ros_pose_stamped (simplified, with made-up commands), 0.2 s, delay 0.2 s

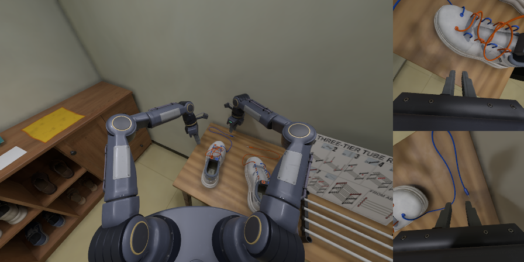R 627 -239 897, 0 0 -100, 68 -73 0, 28. L 524 -12 905, -29 -30 -91, -95 1 30, 13. Base. Head 0 49. Camera 53 -1 1538, 66 0 -75, 0 -100 0
right_pose: {position: {x: 0.6268, y: -0.2386, z: 0.8974}, orientation: {x: 0.930, y: 0.366, z: -0.003, w: 0.000}}
right_gripper: {position: 0.0280}
left_pose: {position: {x: 0.5242, y: -0.0121, z: 0.9049}, orientation: {x: 0.703, y: -0.678, z: 0.001, w: 0.214}}
left_gripper: {position: 0.0129}
base: {forward: 0.0000, left: 0.0000, turn_left: 0.000}
head: {pan: -0.001, tilt: 0.849}

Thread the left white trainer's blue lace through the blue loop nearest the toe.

right_pose: {position: {x: 0.6441, y: -0.2433, z: 0.8655}, orientation: {x: 0.871, y: 0.489, z: -0.043, w: 0.028}}
left_pose: {position: {x: 0.5241, y: -0.0119, z: 0.9048}, orientation: {x: 0.703, y: -0.678, z: 0.001, w: 0.214}}
base: {forward: 0.0000, left: -0.0001, turn_left: 0.000}
head: {pan: 0.001, tilt: 0.849}
